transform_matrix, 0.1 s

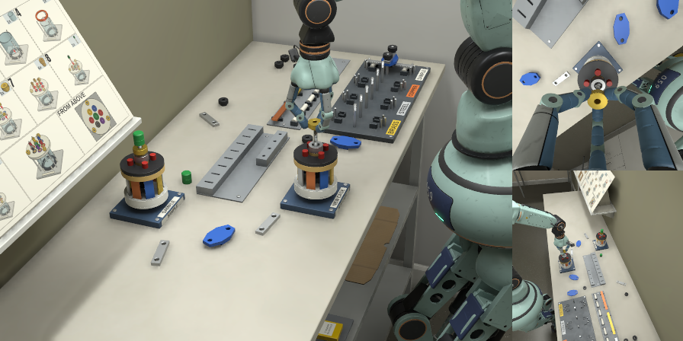R 336 -6 190, 0 0 -100, -97 23 0, 23, tips 0 -19 147, 17 10 146, -17 10 146. Base. Camera 636 1422 977, -10 -84 -52, -99 15 -4
matrix: -0.233 -0.973 -0.001 0.336 -0.973 0.233 0.002 -0.006 -0.002 0.001 -1.000 0.190; gripper: 0.023; thumb: 0.000 -0.019 0.147; index: 0.017 0.010 0.146; middle: -0.017 0.010 0.146
base: 0.000 0.000 0.000

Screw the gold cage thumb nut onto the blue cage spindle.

matrix: -0.233 -0.972 0.002 0.337 -0.972 0.233 0.001 -0.006 -0.001 -0.001 -1.000 0.185; gripper: 0.009; thumb: 0.000 -0.006 0.141; index: 0.005 0.000 0.139; middle: -0.003 0.000 0.138
